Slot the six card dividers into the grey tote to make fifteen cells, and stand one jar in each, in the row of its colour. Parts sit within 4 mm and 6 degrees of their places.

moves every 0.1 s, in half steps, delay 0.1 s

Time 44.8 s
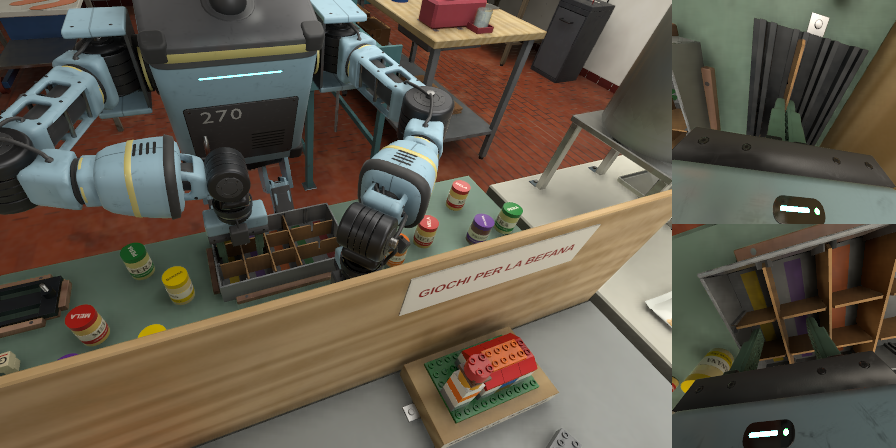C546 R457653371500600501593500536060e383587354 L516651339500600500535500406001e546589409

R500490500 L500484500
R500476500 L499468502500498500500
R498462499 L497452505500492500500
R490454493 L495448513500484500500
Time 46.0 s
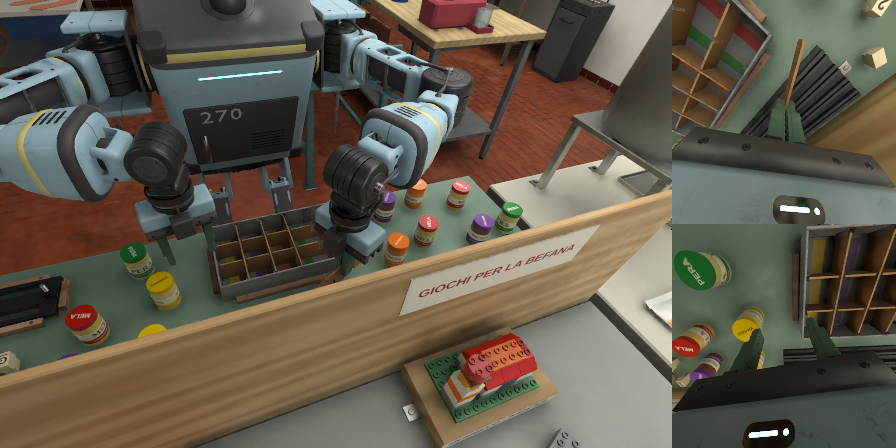C546 R436633354500600500584500554060e360577359 L510634353500600500579500438001e555580415

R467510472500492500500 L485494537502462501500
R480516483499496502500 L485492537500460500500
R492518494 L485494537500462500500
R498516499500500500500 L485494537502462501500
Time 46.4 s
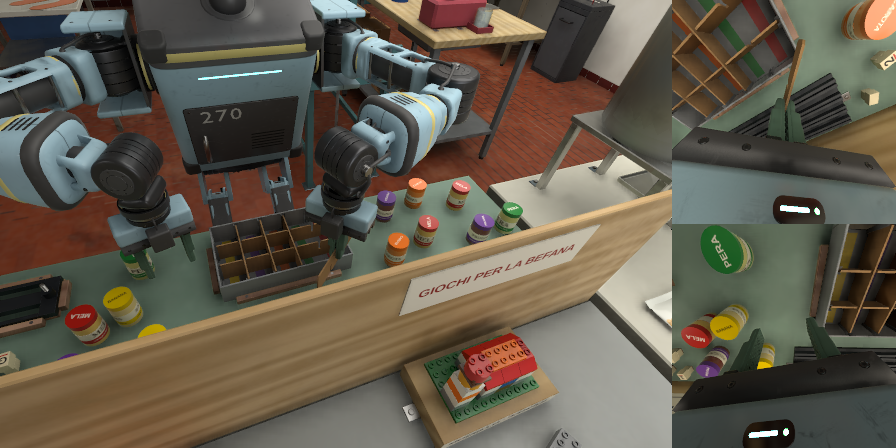C546 R431636350500600500582500558060e356579360 L507633361501600499593499463001e558579417

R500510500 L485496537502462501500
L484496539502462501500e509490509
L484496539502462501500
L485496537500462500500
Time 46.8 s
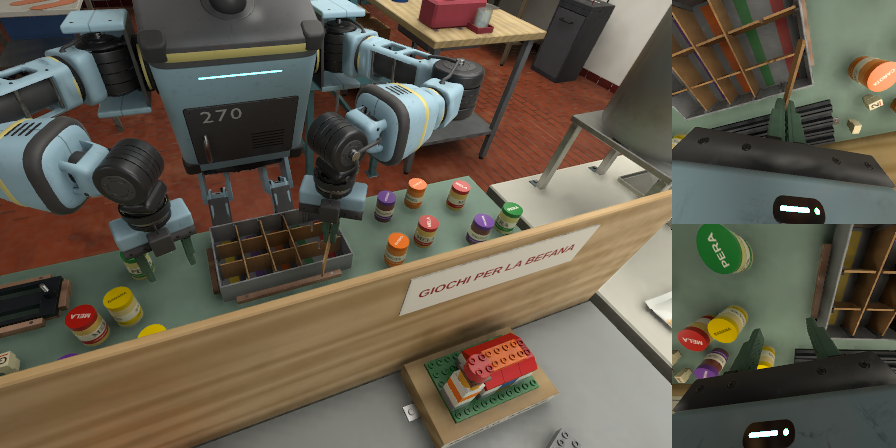C546 R431637350500600500582500558060e355579360 L504632369500600500600500491001e561577420

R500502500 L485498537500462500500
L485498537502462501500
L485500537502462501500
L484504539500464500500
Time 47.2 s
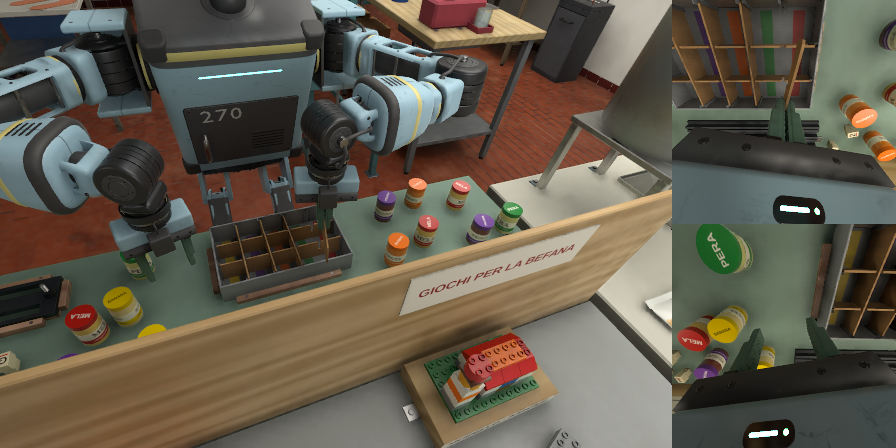C546 R431637350500600500582500558060e356579360 L500631377500600500598500519001e562577421

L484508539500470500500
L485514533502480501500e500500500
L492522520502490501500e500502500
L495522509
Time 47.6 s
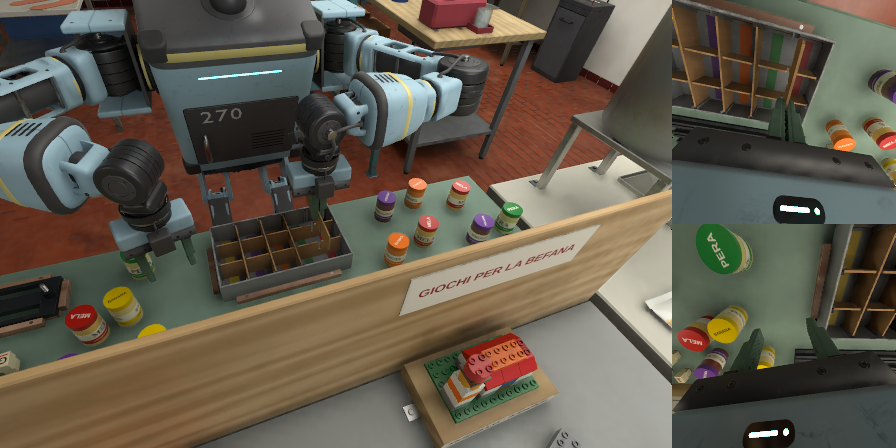C546 R431637350500600500582500558060e356580360 L497634384501600500594499535001e563578422

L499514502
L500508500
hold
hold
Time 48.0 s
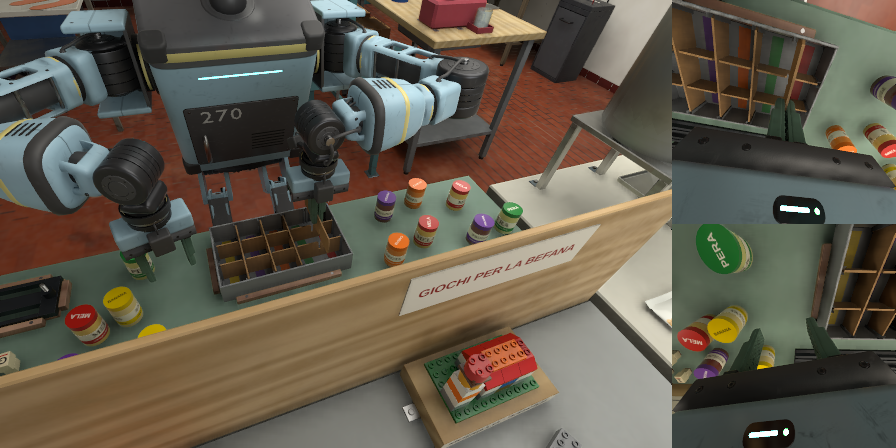C546 R431637350500600500582500558060e355580360 L497636384500600500594500535001e563579422

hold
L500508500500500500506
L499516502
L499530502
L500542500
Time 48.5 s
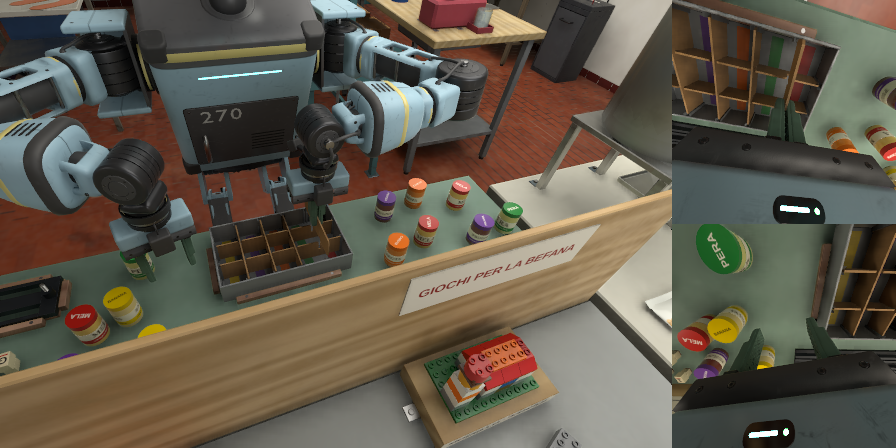C546 R431637350500600500582500558060e356580360 L497640384500600500594500535002e563580422

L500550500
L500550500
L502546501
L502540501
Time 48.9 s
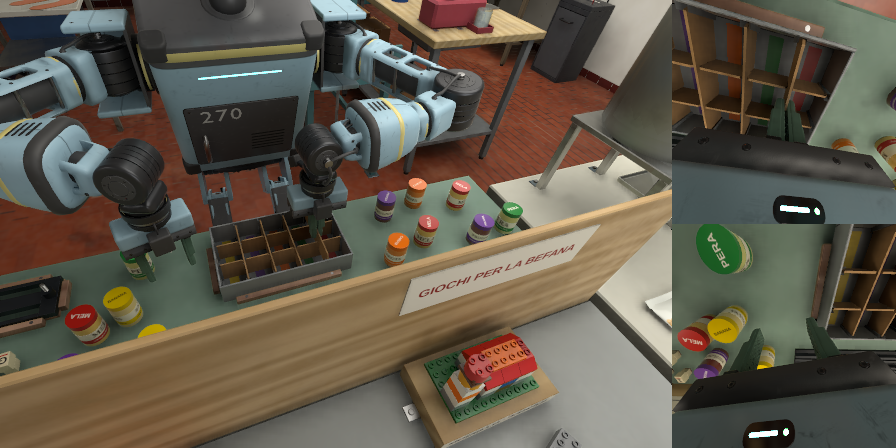C546 R431637350500600500582500558060e356580360 L497650384500600501594499535002e563586421

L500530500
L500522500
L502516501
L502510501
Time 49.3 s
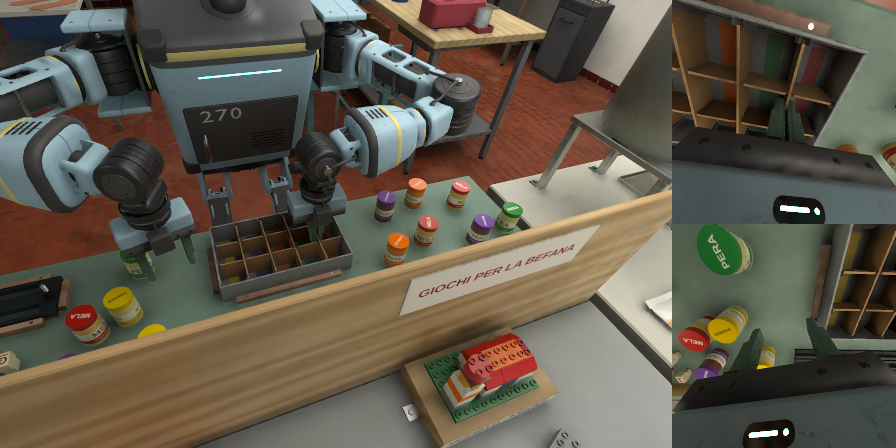C546 R431637350500600500582500558060e356580360 L497652384501600500594500535002e563588421

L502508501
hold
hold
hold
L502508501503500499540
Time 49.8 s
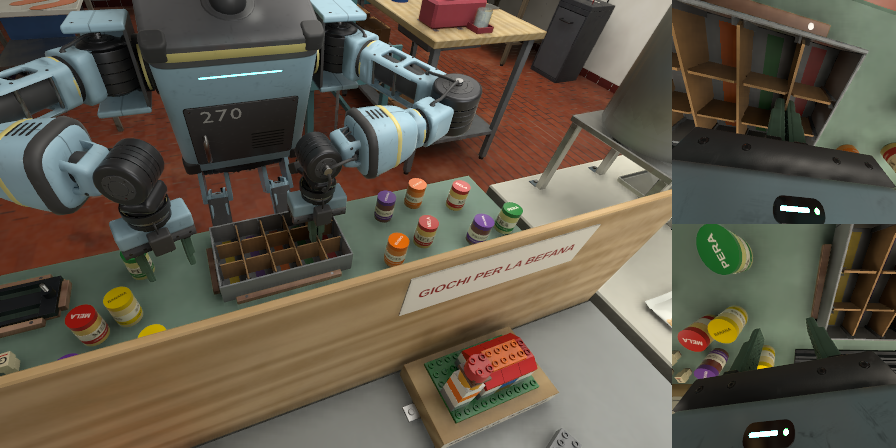C546 R431637350500600500582500558060e356580360 L497652384501600500594500535002e563588421

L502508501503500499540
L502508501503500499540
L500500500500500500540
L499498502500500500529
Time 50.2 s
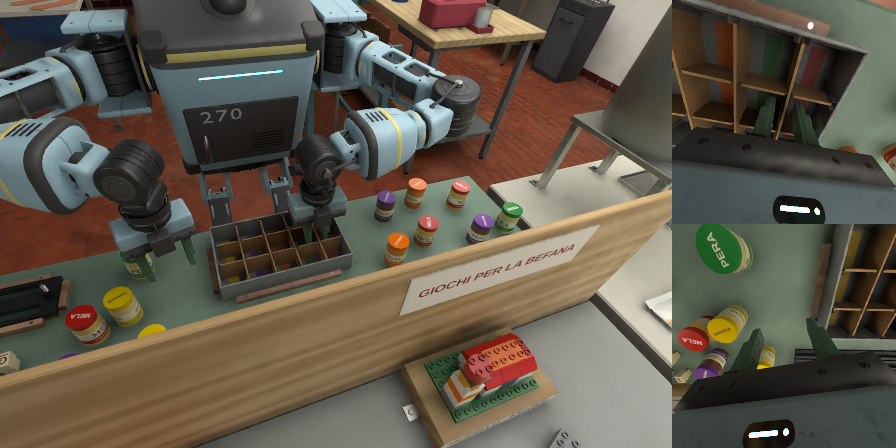C546 R431637350500600500582500558060e356580360 L497653384501600501594499535039e563588421

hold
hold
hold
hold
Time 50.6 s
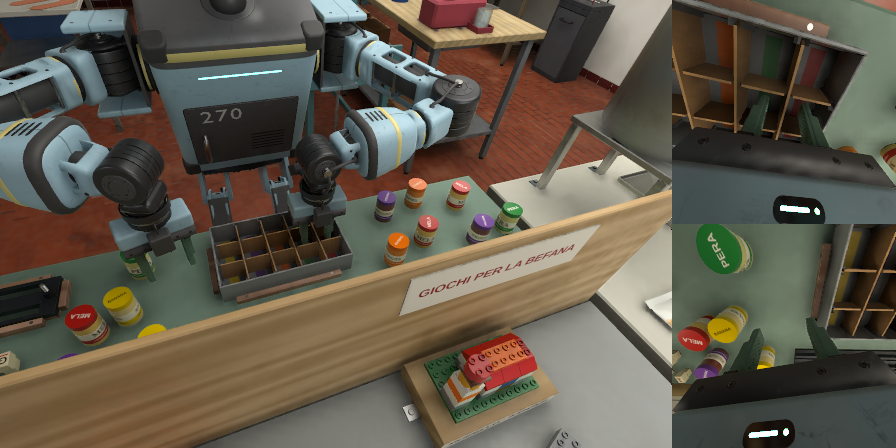C546 R431637350500600500582500558060e356580360 L497653384501600501594499535055e563588421

hold
hold
R496498495500504500500 L500492500
R489496492500508500500 L500480500e502482501
R481494488500516500500 L503462499500502500500
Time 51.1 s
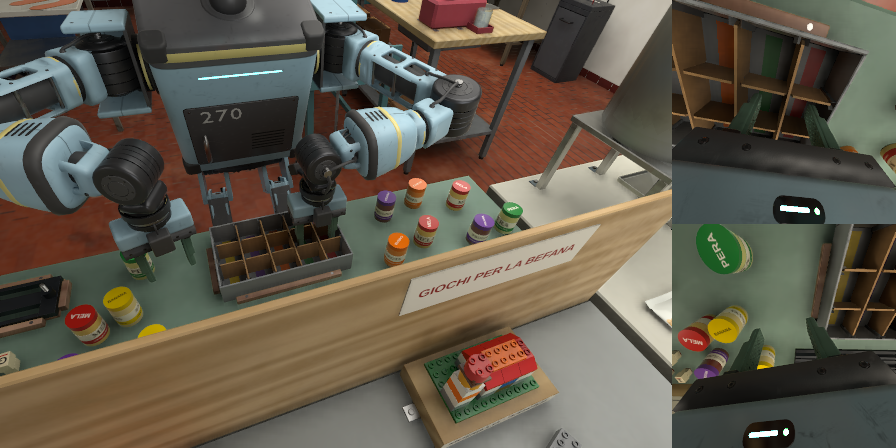C546 R431637350500600500583500556060e355579361 L497652384501600501594499535061e563586421

R477494488500524500500 L511450497500504500500
R474494484500530500500 L533450493500512500500
R471492482500534500500 L557458489500520500500
R469492482500536500500 L580464485500528500500
